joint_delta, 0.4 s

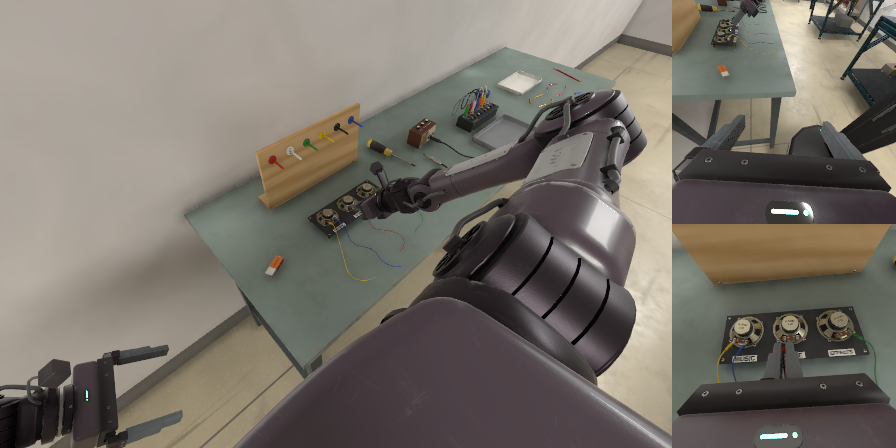R joints 16 89 -67 88 6 -3 -86, 463 -571 61, 70 -8 -71, -10 -99 0, 5. L joints 74 47 -102 96 -38 36 -143, 406 30 143, -29 -78 -56, -95 31 5, 110. Torso joints 825. Camera 106 -60 712, 42 -49 -76, -75 -66 0

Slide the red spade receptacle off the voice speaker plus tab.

R502513503513494500520496 L500500500500500500500500
